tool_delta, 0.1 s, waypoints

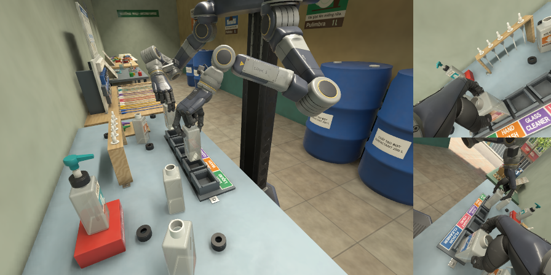R -181 269 823, 1 100 1, 46 0 -89, 51, tips 15 12 124, 24 78 125, 6 78 125, -10 41 57, -22 42 52. L -64 267 565, 0 100 0, 90 0 43, 39, tips 15 -20 124, 23 -74 125, 6 -74 125, -10 -42 56, -22 -42 51. Base. Camera 1222, -2 46 89, 100 5 0

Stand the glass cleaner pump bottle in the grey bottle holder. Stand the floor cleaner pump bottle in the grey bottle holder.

R498524501499499506486t502518498i499491499m500491498r500500500l500500499 L555497502500500501486t501482496i499510498m500509498r500500500l500500500 B500499500
